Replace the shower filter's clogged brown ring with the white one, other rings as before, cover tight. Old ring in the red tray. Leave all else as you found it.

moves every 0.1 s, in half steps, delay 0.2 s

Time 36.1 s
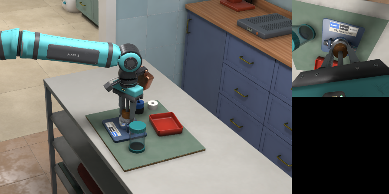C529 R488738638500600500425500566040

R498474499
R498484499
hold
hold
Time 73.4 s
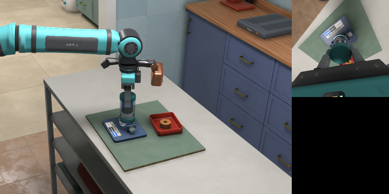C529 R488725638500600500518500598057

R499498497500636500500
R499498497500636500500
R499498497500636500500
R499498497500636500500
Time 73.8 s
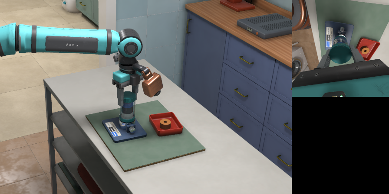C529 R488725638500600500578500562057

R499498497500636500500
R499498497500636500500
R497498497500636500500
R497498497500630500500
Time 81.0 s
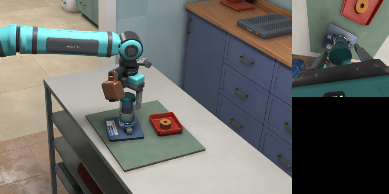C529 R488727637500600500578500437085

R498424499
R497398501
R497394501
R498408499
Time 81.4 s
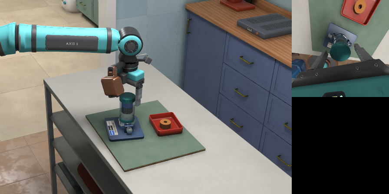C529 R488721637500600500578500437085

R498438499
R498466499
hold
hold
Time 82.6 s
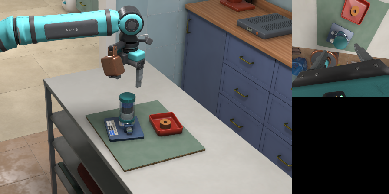C529 R488704638500600500578500437085

hold
hold
hold
hold
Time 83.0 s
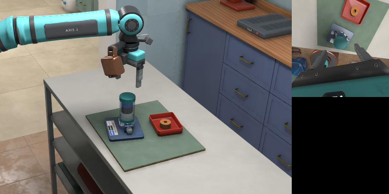C529 R488704638500600500578500437085

done
